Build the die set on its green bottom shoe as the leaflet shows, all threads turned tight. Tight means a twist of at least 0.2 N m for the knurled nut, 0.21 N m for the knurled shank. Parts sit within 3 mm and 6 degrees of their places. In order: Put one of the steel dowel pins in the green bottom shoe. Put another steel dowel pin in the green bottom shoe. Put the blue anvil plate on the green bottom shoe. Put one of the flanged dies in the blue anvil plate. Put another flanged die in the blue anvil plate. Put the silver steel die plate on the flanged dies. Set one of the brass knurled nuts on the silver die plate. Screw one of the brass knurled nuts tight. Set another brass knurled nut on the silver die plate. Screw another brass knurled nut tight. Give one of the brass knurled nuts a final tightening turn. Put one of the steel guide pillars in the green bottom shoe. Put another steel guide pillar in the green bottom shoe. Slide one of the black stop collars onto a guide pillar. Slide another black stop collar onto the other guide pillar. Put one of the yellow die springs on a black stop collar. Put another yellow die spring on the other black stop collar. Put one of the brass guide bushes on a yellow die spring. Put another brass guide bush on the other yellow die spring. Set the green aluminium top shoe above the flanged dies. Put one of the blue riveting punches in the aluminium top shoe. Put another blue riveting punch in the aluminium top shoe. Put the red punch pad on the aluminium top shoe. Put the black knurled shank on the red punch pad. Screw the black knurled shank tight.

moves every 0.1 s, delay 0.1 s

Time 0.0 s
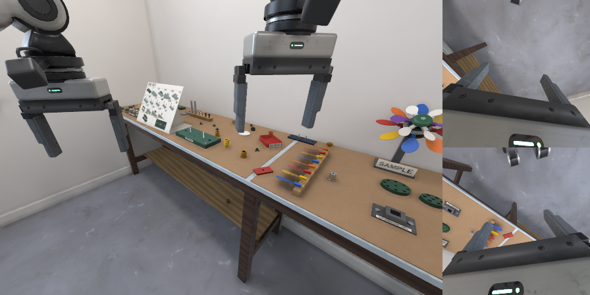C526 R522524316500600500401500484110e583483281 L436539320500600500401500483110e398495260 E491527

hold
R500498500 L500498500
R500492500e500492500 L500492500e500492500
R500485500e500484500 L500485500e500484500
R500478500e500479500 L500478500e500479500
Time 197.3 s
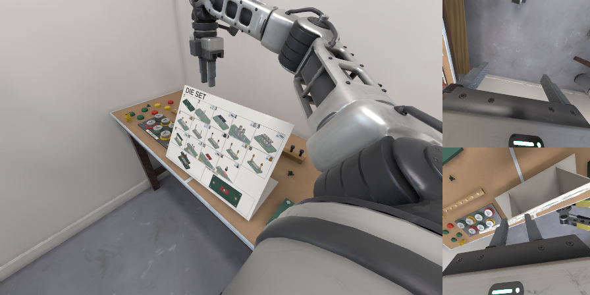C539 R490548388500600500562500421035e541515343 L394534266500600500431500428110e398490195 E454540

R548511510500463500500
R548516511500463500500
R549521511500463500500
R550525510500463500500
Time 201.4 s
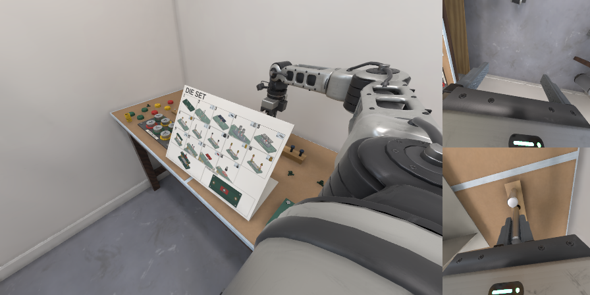C539 R549595399500600500570500572015e577533333 L394534266500600500431500428110e398490195 E454540

R472475470
R474481472
R480487479
R489493489
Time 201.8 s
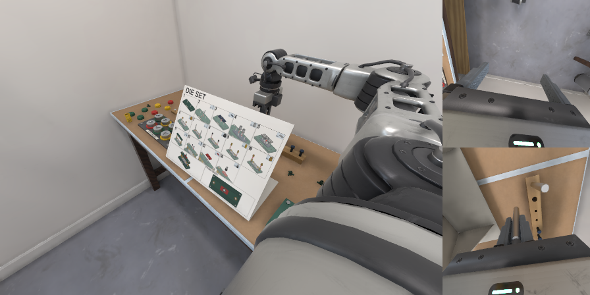C539 R539585388500600501570499572015e581532330 L394534266500600500431500428110e398490195 E454540

hold
hold
hold
B499500500
B492500500
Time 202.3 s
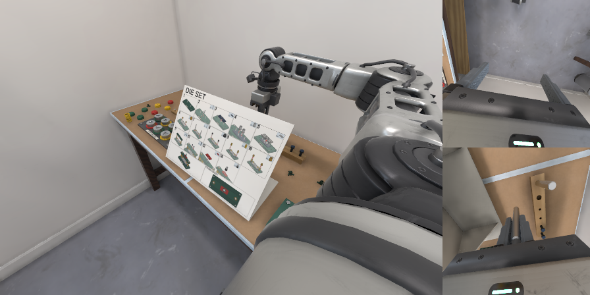C539 R537584386500600500570500572015e582532329 L394534266500600500431500428110e398490195 E454540

B479500500
B465500500
B453500500
B444500500
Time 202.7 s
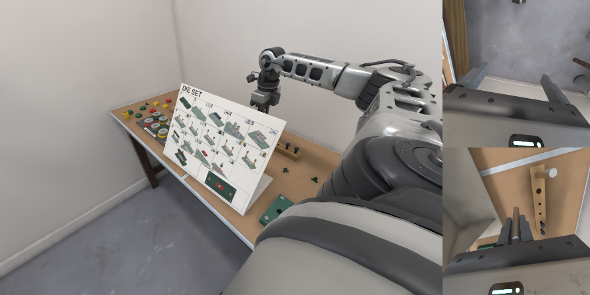C540 R537584386500600500570500572015e584532327 L394534266500600500431500428110e400490193 E454540

B440500500
B440500499
B443500499
B451500500
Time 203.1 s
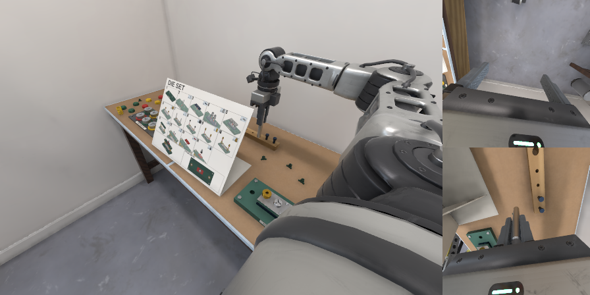C539 R537584386500600500570500572015e582532329 L394534266500600500431500428110e398490195 E454540

B462500500
B475500500
B489500500
hold
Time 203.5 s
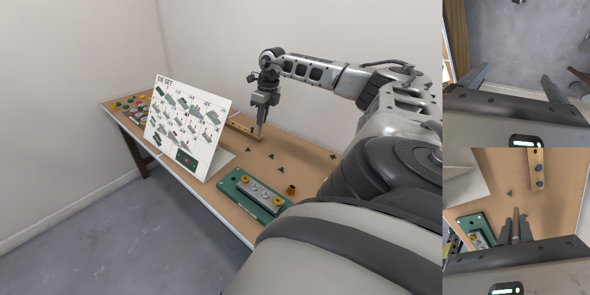C539 R537584386500600500570500572015e581532330 L393533266500600500431500428110e397490195 E454540

hold
hold
hold
hold
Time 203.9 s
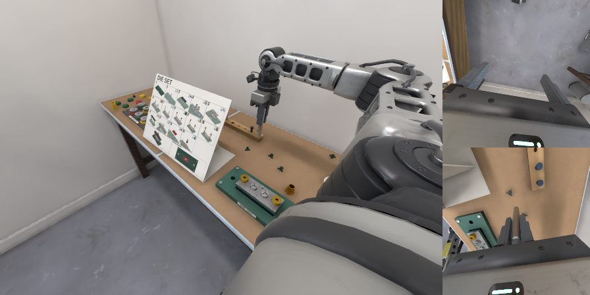C539 R537584386500600500570500572015e582532329 L394534266500600500431500428110e398490195 E454540

hold
R494496490500497500500
R486493479500493500500
R477490467500490500500
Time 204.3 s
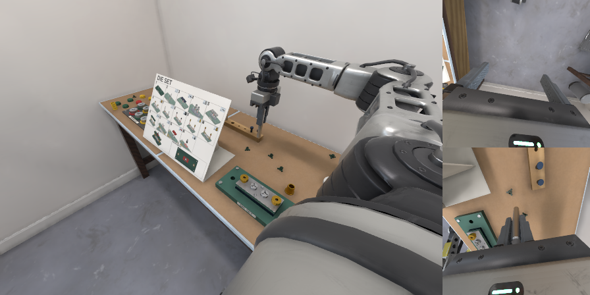C540 R535583383500600500568500574015e583532328 L394534266500600500431500428110e398490195 E454540

R471489458500489500500
R469490454500488500500
R469493453499488500500
R469501453499488500500
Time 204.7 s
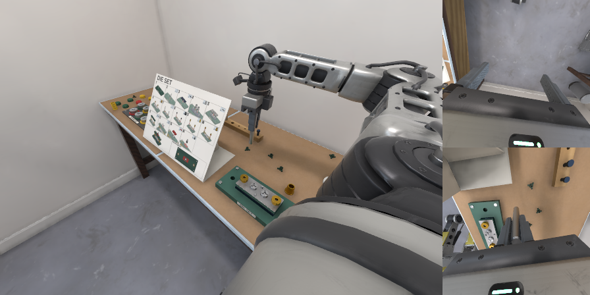C539 R525580368500600501556499583015e584532327 L394534266500600500431500428110e398490195 E454540

R469510455499489500500
R474522462499490500500
R481532472499492500500
R490534484500495501500
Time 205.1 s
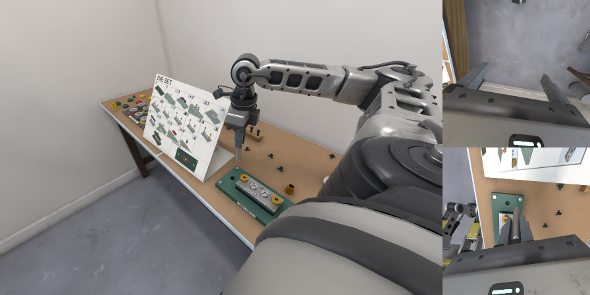C539 R512584349501600500542499591015e581532330 L394534266500600500431500428110e398490195 E454540

R496528493500497501500
R499515498
hold
hold
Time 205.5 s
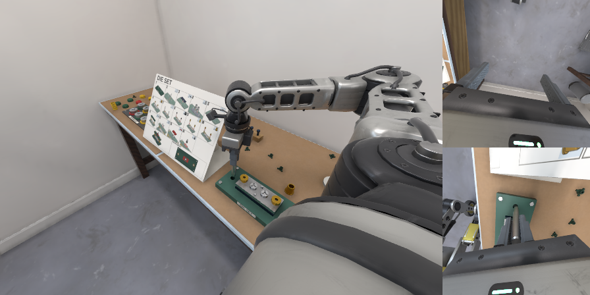C539 R510596345500600500537500593015e580533331 L394534266500600500431500428110e398490195 E454540

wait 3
R500499501
hold
R499499501
hold
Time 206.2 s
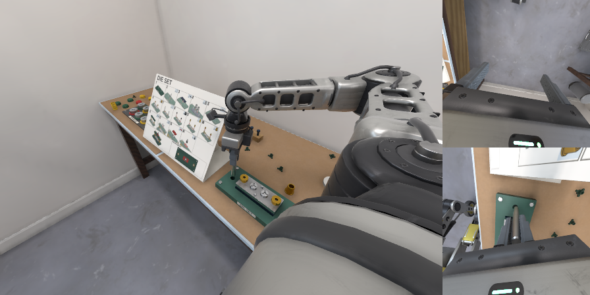C539 R510596345500600500537500593015e580533331 L394534266500600500431500428110e398490195 E454540

hold
R499504499
R499507498
R499508498
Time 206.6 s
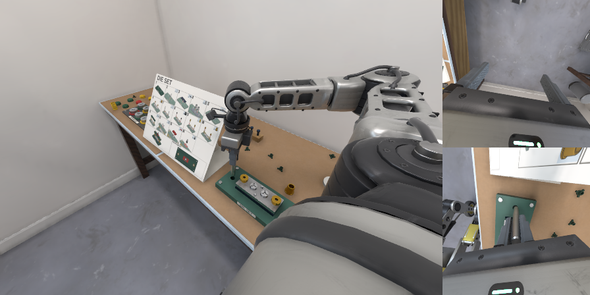C539 R509596345500600500537500593015e580534331 L394534266500600500431500428110e398490195 E454540

R500507499
R500505500
R500504500
R500506500
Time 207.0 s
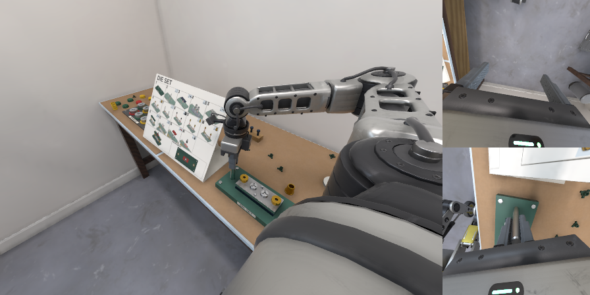C539 R509599345500600500537500593015e579534331 L394534266500600500431500428110e398490195 E454540

R500509500
R499508500
R499506500
hold
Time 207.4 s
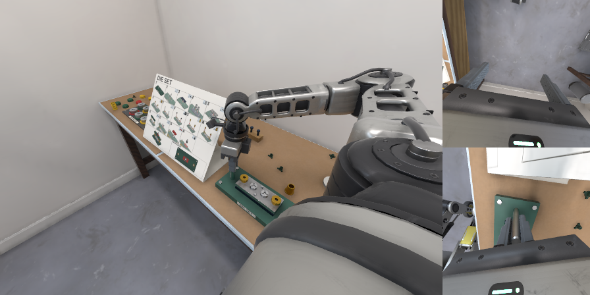C539 R509603345500600500537500593015e579535332 L394534266500600500431500428110e398490195 E454540

hold
hold
R500501500500500500510
hold
hold
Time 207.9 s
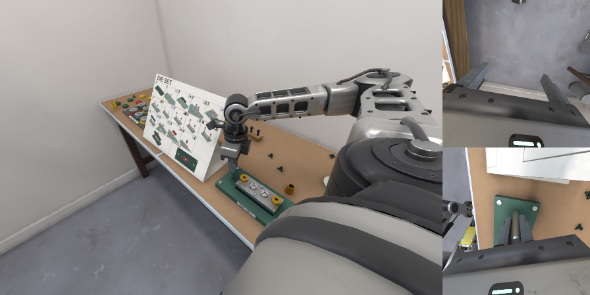C539 R509603345500600500537500593025e578535332 L394534266500600500431500428110e398490195 E454540

R500500500
R500494500
R500482500
R500470500
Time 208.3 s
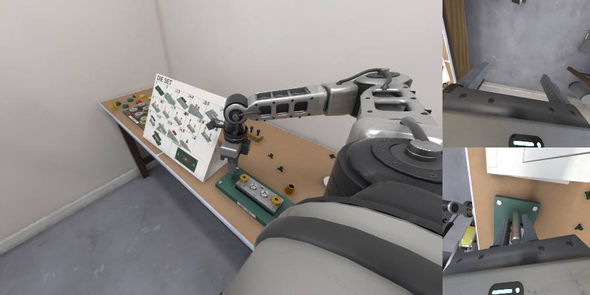C539 R509603345500600500537500593025e578535332 L394534266500600500431500428110e398490195 E454540

R500462500
R497464497
R491474491
R482486482e486495509 Le500500500
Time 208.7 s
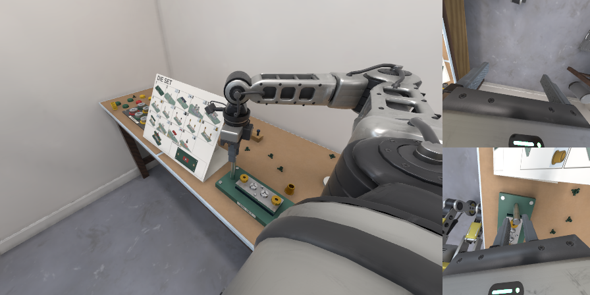C539 R508587344500600500537500593025e578533332 L394534266500600500431500428110e398490195 E454540

R473496473e477494514
R472502471
R478506476
R486506485
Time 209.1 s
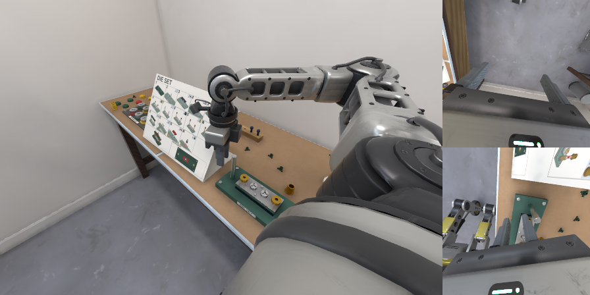C539 R499585334501600500537500593025e571531336 L394534266500600500431500428110e398490195 E454540

hold
R499501499
hold
hold
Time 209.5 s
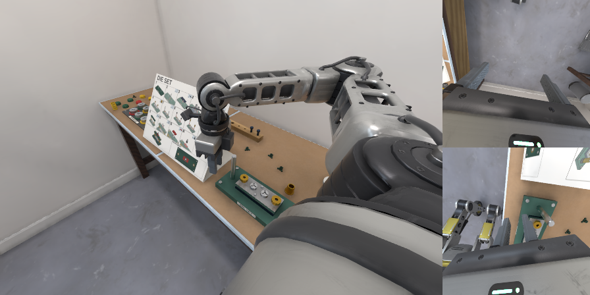C539 R495587330501600500537500593025e567531338 L394534266500600500431500428110e398490195 E454540

B504500500
B514500500
B527500500
B540500500
B551500499
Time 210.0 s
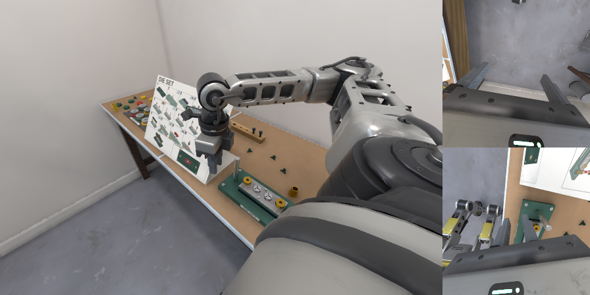C539 R495587331500600500537500593025e566531339 L393533266500600500431500428110e397490195 E454540

B558500499
B561500500
B560500500
B556500499
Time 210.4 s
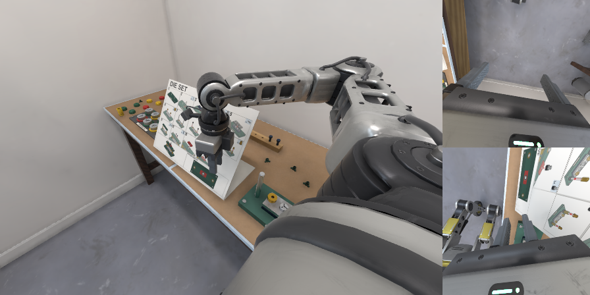C539 R495587330500600500537500593025e567531338 L394534266500600500431500428110e398490195 E454540

B548500499
B537500500
B524500500
B510500500
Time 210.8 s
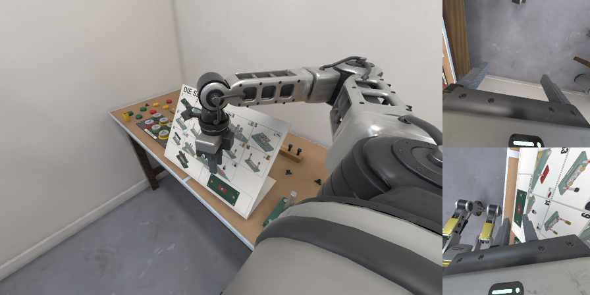C540 R495587330501600500537500593025e566531339 L394534266500600500431500428110e397490195 E454540

hold
hold
R499488502 B501500500
R498475507500501500500
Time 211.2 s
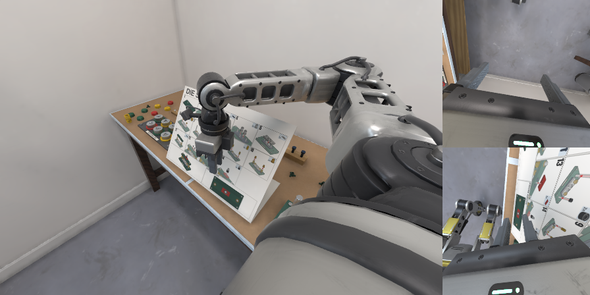C539 R495586331501600500537500593025e566531339 L394533266500600500431500428110e397490195 E454540

R495462516500502500500
R494453526500503500508
R493450535500504500500
R494452543500505500500
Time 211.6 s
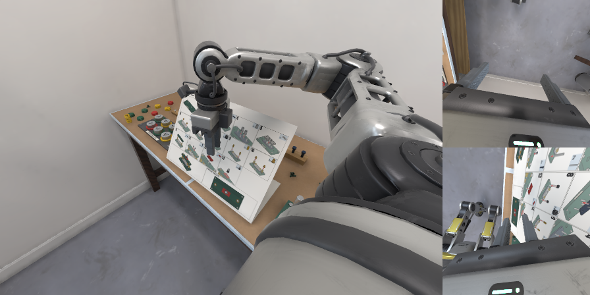C539 R494571337500600500539500592027e565528339 L394534266500600500431500428110e398490195 E454540

R497457549500505500500
R502462553500505500500
R508471557501506499500e487487502
R514480560501507499500e488485501
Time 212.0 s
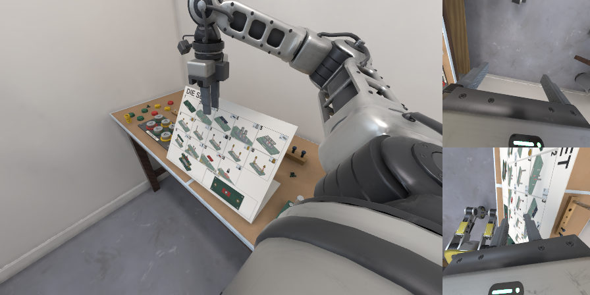C539 R492552357500600499546501589033e558523341 L394534266500600500431500428110e398490195 E454540

R523492560501507500500e494489500
R531504557501507500500e498496500
R538517552501507500500e503503500
R542527545501507499500
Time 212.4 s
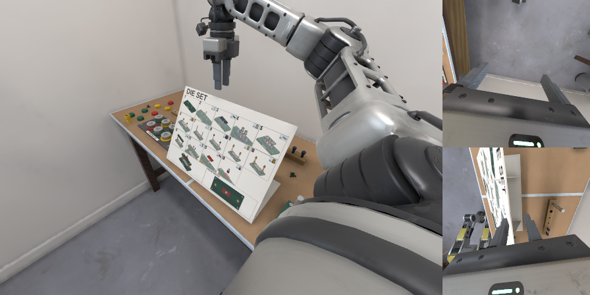C539 R503548385500600499556501583033e555519341 L394534266500600500431500428110e398490195 E454540

R545535537501506499500
R547540531501506500500
R548543525501506500500
R547544520501505499500
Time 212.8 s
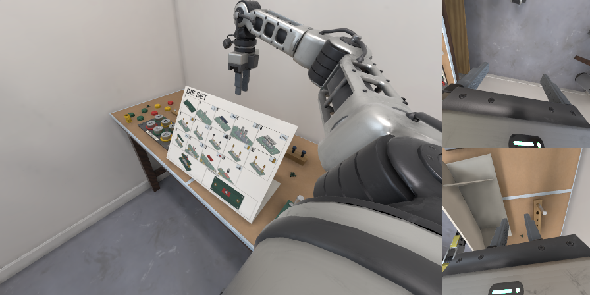C539 R520561399500600499562501578033e559523341 L394533266500600500431500428110e398490195 E454540

R544544515501504499500
R540541510501504500500
R530532506501504500500
R520522503500503500500
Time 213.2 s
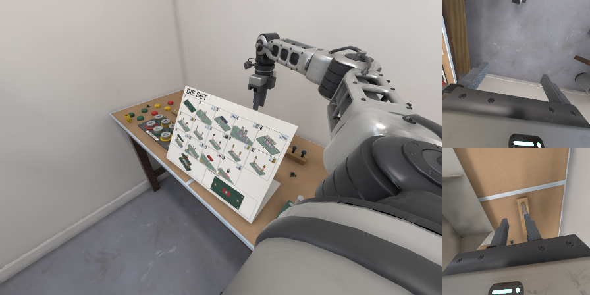C539 R539579405500600499568500574033e566529339 L394533266500600500431500428110e398490195 E454540

R509511501
hold
R500500500
hold
hold
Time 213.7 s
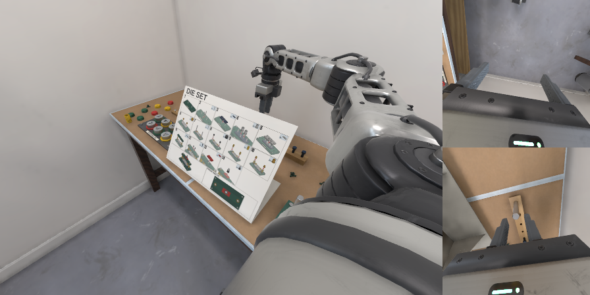C539 R544585406500600499570500572033e567531338 L394533266500600500431500428110e398490195 E454540

hold
hold
R500500499
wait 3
R500509501
R499518501
